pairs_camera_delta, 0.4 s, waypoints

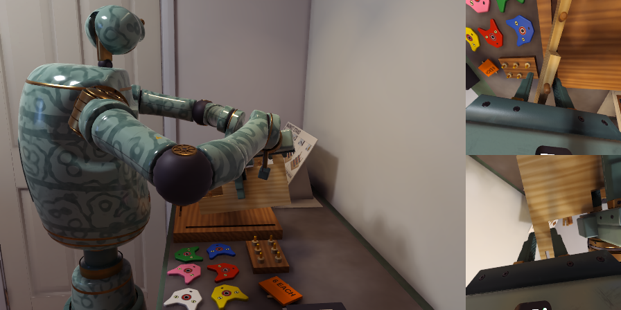R 122 -3 987, 27 26 93, -96 14 24, 29. L 29 109 1029, 16 99 5, 23 -9 97, 40. Base. Camera 504, 2 -97 -24

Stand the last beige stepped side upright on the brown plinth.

R: position x=+0 y=+0 z=+0 rotation rx=+0.1 ry=+0.0 rz=+0.1 grip=-29 | L: position x=-1 y=-1 z=+0 rotation rx=+0.0 ry=+0.0 rz=-0.1 grip=-40
